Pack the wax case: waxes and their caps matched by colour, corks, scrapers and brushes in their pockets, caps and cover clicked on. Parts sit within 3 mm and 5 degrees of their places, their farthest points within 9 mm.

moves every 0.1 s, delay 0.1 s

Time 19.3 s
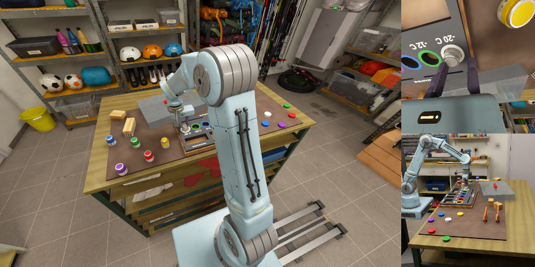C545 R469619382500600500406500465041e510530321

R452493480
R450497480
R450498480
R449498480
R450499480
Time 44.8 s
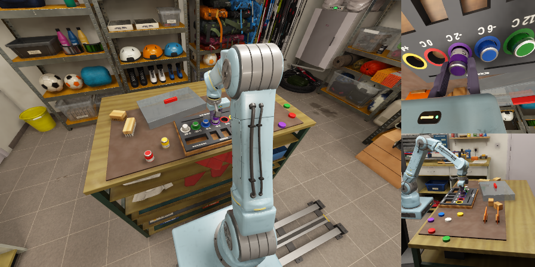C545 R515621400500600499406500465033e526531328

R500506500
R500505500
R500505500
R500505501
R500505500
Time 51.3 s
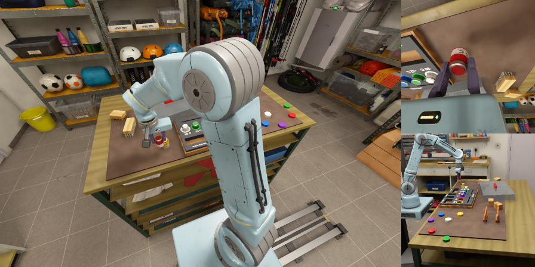C545 R458613357501600500406501465033e511524306

R544496530
R544497529500500500500
R545496530
R545496530
R544497530
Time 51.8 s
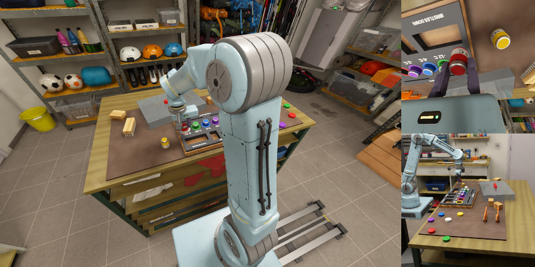C545 R483611374500600500406500465033e519523309

R545496530
R545497530
R544497530
R544499530
R543503529
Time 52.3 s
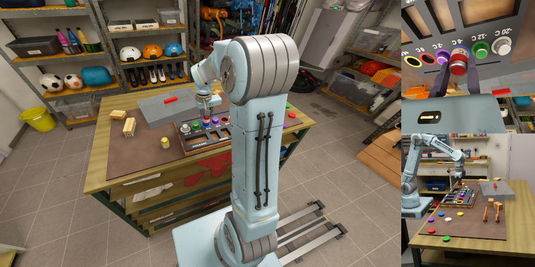C545 R508609391500600500406500465033e525526318

R541509528
R536515525
R527519518
R516519511
R507513505
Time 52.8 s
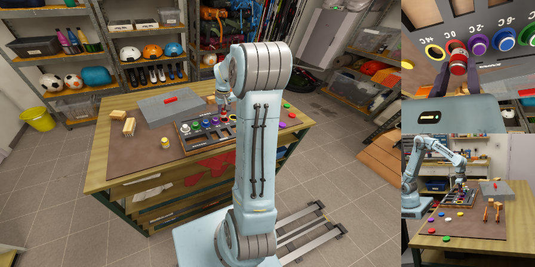C545 R527616404500600500406500465033e529531329

R502507502
hold
hold
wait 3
R500501500
R501502500499500500500
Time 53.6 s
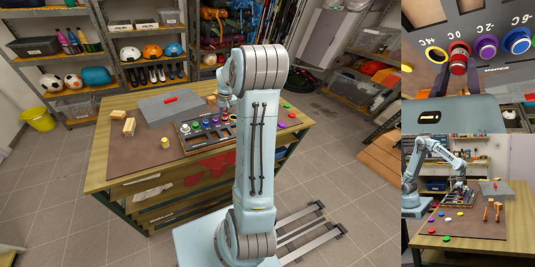C545 R528619404500600500406500465033e530532330

R501503500
R501504500
R500505499
R500506500
R500505500
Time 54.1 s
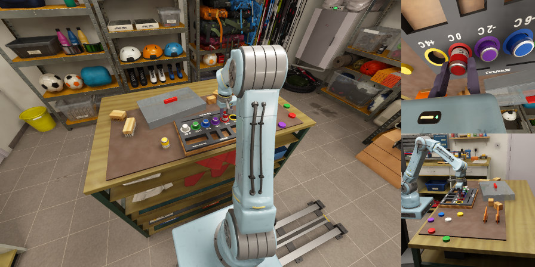C545 R528621404500600499406500465033e530533331

R500505500
R500505500
R500505500
R500505500
R500505500
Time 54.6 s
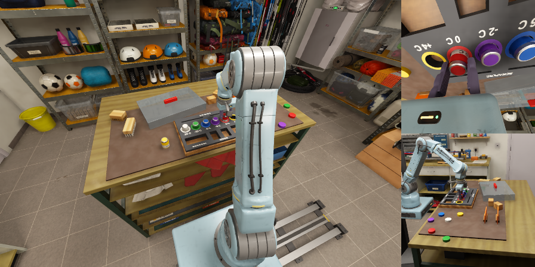C545 R528624404500600499406500465033e529533332

R500505500
R500505500
R500504500
hold
hold
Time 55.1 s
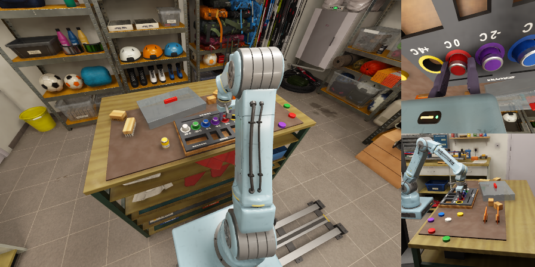C545 R528627404500600499406500465033e529534333

R500500500500500500506
hold
hold
hold
R500499500
R500492500
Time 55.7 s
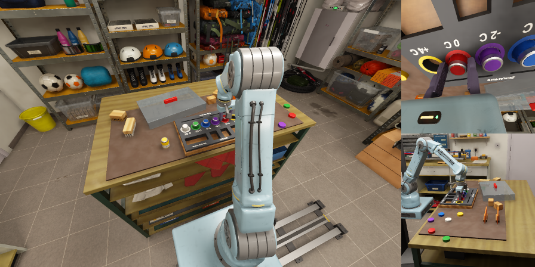C545 R528627404500600499406500465039e529534333

R497484498
R486481492
R474483486500500500507
R463488479
R456492475
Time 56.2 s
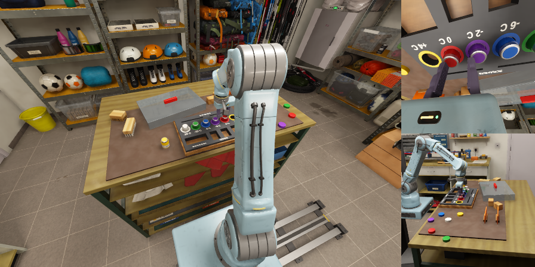C545 R520619400500600499406500465041e526530326

R453496473
R454498474
R454498474
R453498473
R454498473
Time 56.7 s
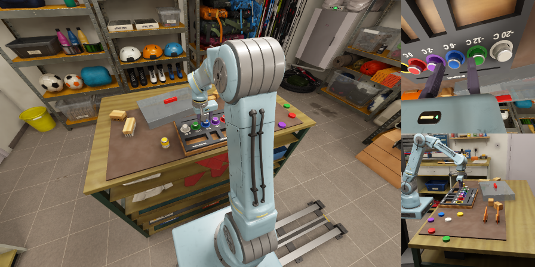C545 R494617385501600499406500465046e518526316

R455498474
R454499474
R454500474
R455502475
R458504476
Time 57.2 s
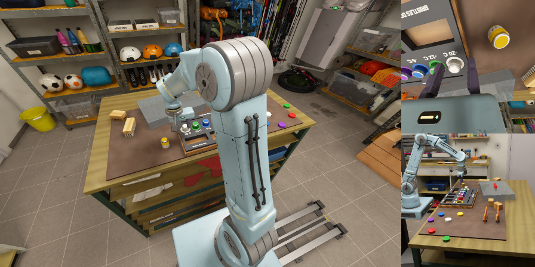C545 R469616370501600499406500465046e510526311

R466507481
R476508487
R487507493
R495504497
hold
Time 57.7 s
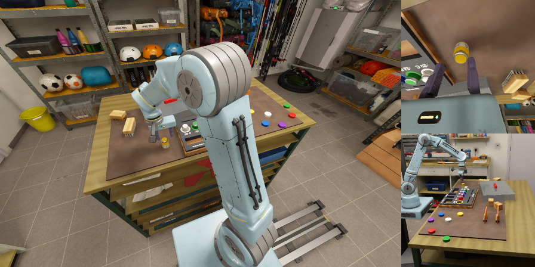C545 R455619362501600499406500465046e505527311

hold
hold
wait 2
R500507503
R499514506501500500500
R499518506
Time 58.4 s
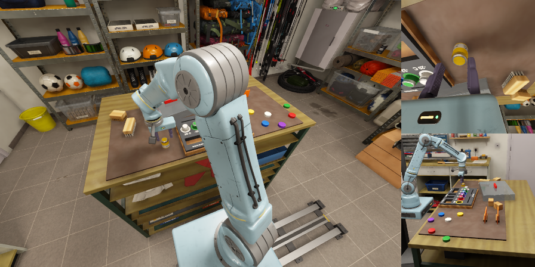C545 R455623363501600500406500465046e504528313

R501517503
R501514501
R500507500
R500502500
hold
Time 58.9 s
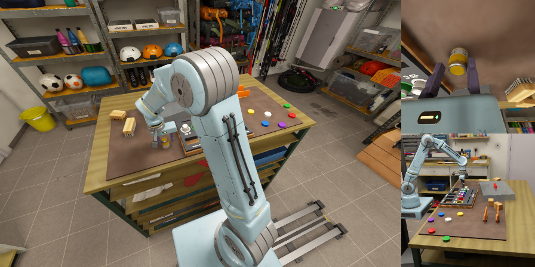C545 R455629364500600500406500465046e502530315

R500500500500500500485
hold
R500500500
hold
R500499500
R501491500
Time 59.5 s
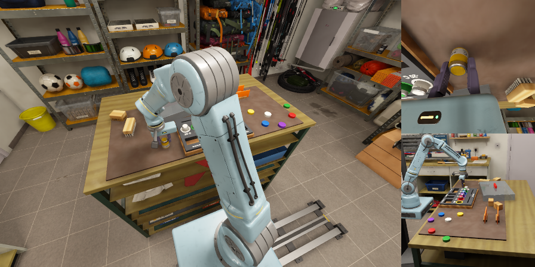C545 R455629364500600500406500465033e502530315

R504481502500500501497
R515473508
R529469514
R540474520
R545483523
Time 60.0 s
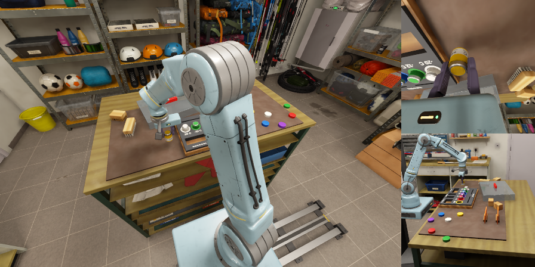C545 R464616369499600500406500465033e511526312

R548490525
R548493524500500499500
R548495525
R549496526
R549497525
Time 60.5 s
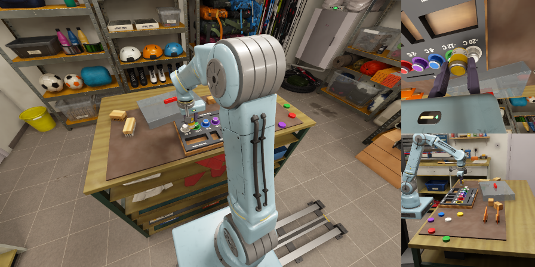C545 R491611383500600500406500465033e520525314

R550497525
R549496525
R549496525
R548499525
R547502525
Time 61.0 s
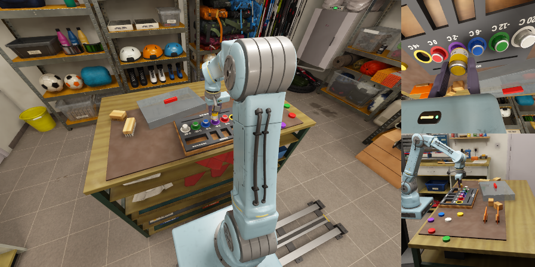C545 R518610397500600500406500465033e528528322

R545508524
R541514521
R530519515
R518519510500500500500
R508514505
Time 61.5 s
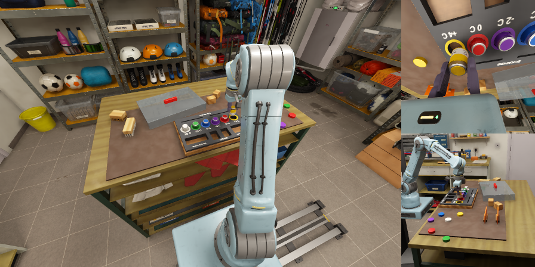C545 R539616408500600500406500465033e534534333

R503507502
R500502500
hold
hold
hold
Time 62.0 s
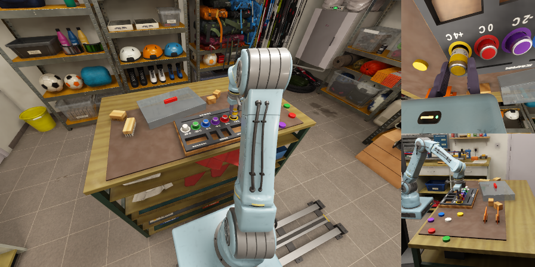C545 R540619409500600500406500465033e534534334

hold
R500501499
R500502499
R501503500
R500505500
R500505500
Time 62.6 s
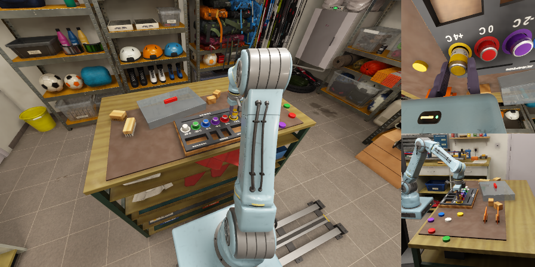C545 R541621409500600500406500465033e534535334

R500505500
R500505500
R500505500
R500505500
R500505500
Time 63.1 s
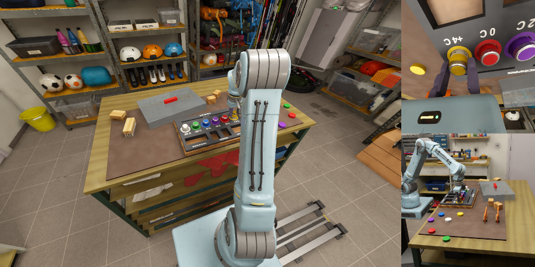C545 R541624409500600500406500465033e534535335

R500505500
R500505500
R500505500
R500505500
R500504500
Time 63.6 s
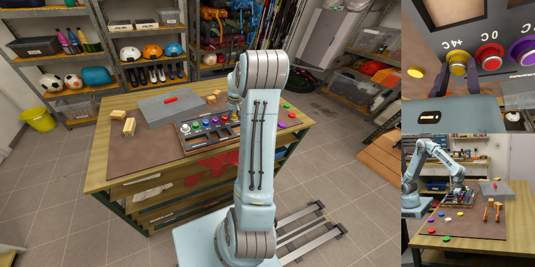C545 R541627409500600500406500465033e534536337

hold
hold
R500501500499500500506
hold
hold
hold
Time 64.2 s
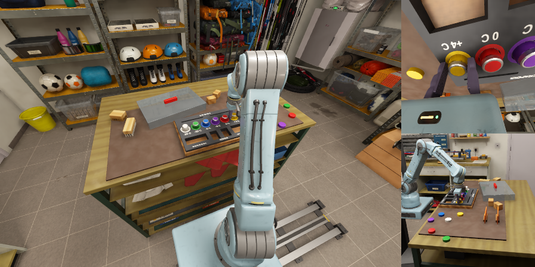C545 R541627409500600499406499465039e534536337

R499499500
R499497500
R499496500
hold
hold
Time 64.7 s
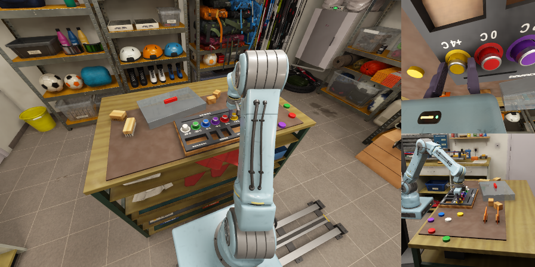C545 R540626409500600499406500465039e534536337

hold
R500499500
R500494500e503493500
R500486500e503485500
R500480500e501480500
R500476500e500478498
R501475500e500478498
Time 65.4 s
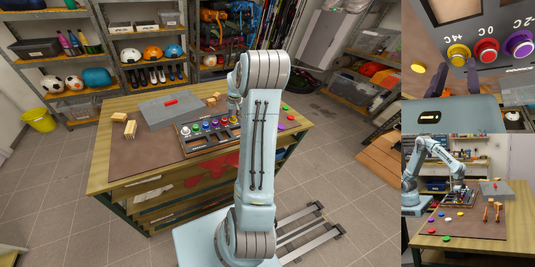C545 R540625409500600499406500465039e535535336

R501477500e500479499
R500481500e500480500
R500480500e500480500
R500480500e500480500
R500480500e500479500
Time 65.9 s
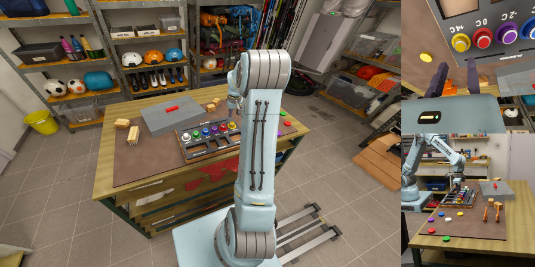C545 R540624409500600499406499465039e535534336

R500479500e500479500
R500479500e500479500
R500482500e500480500
R500485500e500481502
R500491500e500487502
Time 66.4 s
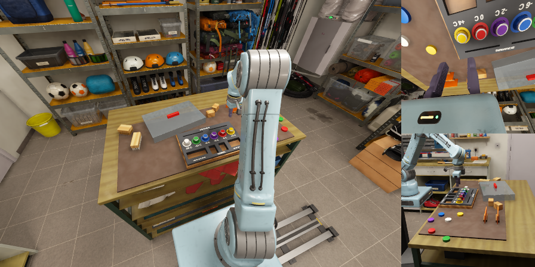C545 R540625409500600499406500465039e535535336

hold
hold
hold
R500499500
hold
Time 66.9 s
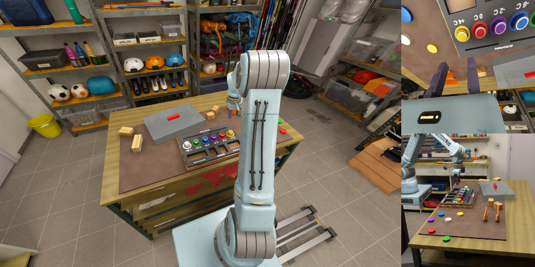C545 R540626409500600499406499465039e535536337

B500498500
B500492500
B500483500
B500472500
B500463500
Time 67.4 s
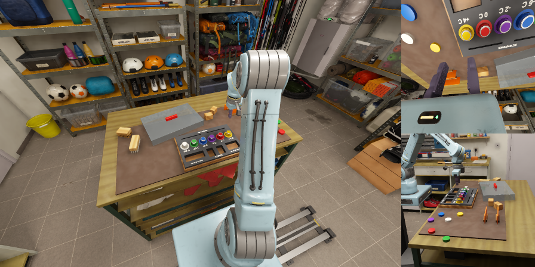C545 R540626409500600499406500465039e535536337

B500455500
B500449500
B500444500
B499440500
B499437500
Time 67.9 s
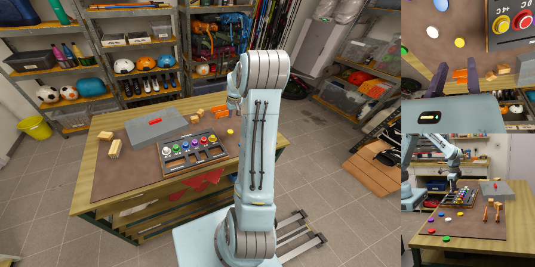C545 R540626409500600499406500465039e535536336

B500435500
B500436500
B500437500
B500441500
B500446500
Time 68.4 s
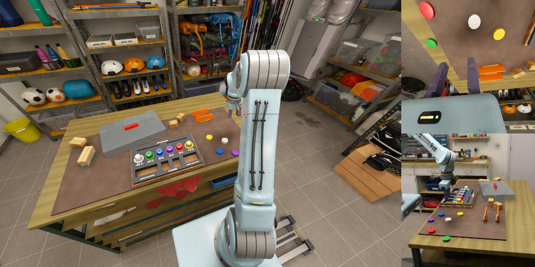C545 R540626409500600499406499465039e535536336

B500452500
B500459500
B500467500
B500476500
B500486500
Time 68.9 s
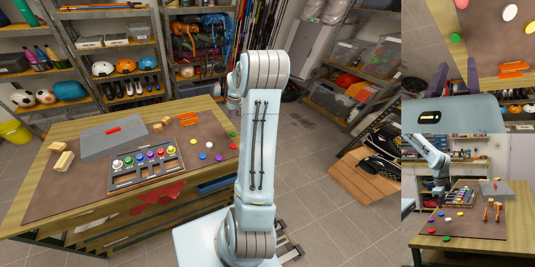C545 R540626409500600499406499465039e535536336

hold
hold
hold
hold
hold
